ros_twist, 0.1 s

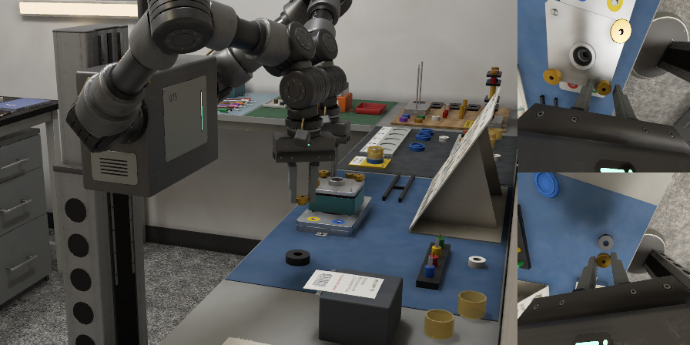R 493 -223 139, -1 0 -100, -87 -49 1, 25. L 439 99 99, 0 0 -100, -100 -5 0, 35. Base. Camera 908 -1486 566, -36 89 -28, 93 37 0

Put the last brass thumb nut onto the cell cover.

right_twist: {linear: {x: 0.002, y: 0.027, z: -0.004}, angular: {x: 0.00, y: 0.00, z: 0.44}}
right_gripper: {position: 0.020}
left_twist: {linear: {x: -0.004, y: 0.006, z: 0.069}, angular: {x: 0.00, y: 0.00, z: 0.00}}
left_gripper: {position: 0.035}
cmd_vel: {linear: {x: 0.000, y: 0.000}, angular: {z: 0.00}}
